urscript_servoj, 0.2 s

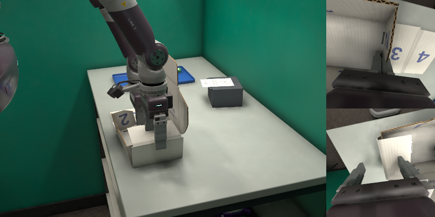R joints -9 39 40 72 0 30 8, 478 -120 101, -1 0 -100, -2 100 0, 94. L joints -11 60 25 72 0 23 11, 484 105 17, -1 0 -100, 0 100 0, 7. Torso joints 820. Base. Camera 291 -958 585, 22 88 -43, 96 -26 -4
servoj([-0.1623, 0.6762, 0.6971, 1.2606, 0.0028, 0.5154, 0.1410]) # right
rq_move(0) # right
servoj([-0.1963, 1.0520, 0.4435, 1.2609, 0.0001, 0.3932, 0.1996]) # left
rq_move(237) # left
set_torso([0.820])
set_base([0.000, 0.000, 0.0000])

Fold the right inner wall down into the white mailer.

servoj([-0.2018, 0.7277, 0.6931, 1.2251, 0.0021, 0.5045, 0.1804]) # right
rq_move(93) # right
servoj([-0.1986, 1.0505, 0.4455, 1.2629, -0.0096, 0.3866, 0.2090]) # left
rq_move(241) # left
set_base([0.000, 0.000, -0.0002])
